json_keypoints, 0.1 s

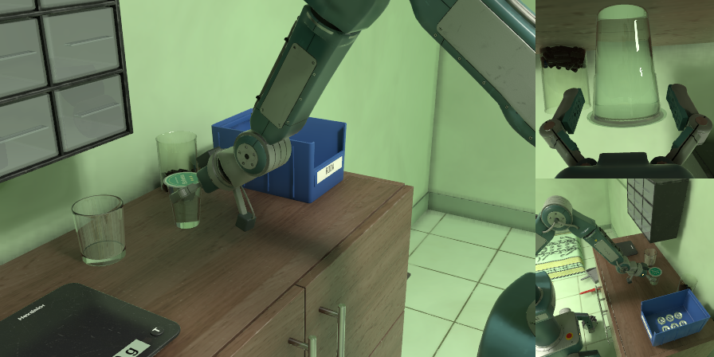R 674 -111 66, 82 -14 -56, 16 99 0, 70. Camera 77 693 489, 44 -81 -38, -88 -47 -2
{"arm": {"points": [575.6, -94.4, 132.9, 666.6, -154.9, 66.2, 681.3, -66.3, 66.3]}}

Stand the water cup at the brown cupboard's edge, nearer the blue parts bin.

{"arm": {"points": [584.2, -95.6, 128.6, 675.3, -156.2, 62.0, 690.0, -67.6, 62.1]}}
